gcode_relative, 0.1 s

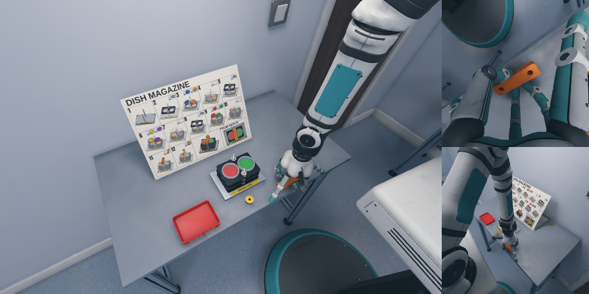R 362 160 16, 0 0 -100, 100 10 0, 27, tips 0 -22 147, 109 -36 133, 13 18 147, -12 18 147, -113 -37 129. Base. Camera 105 537 687, 57 -24 -78, -39 -92 0

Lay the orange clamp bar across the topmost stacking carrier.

G91 G1 X-0.4 Y-0.1 Z0.8 A0.0 B0.0 C0.0 S11.8
M100 (thumb) 0.0 4.9 -1.8
M100 (index) -1.3 1.0 2.4
M100 (middle) -0.3 0.0 -1.5
M100 (ring) 2.0 -3.3 -1.4
M100 (little) 2.9 1.6 2.9
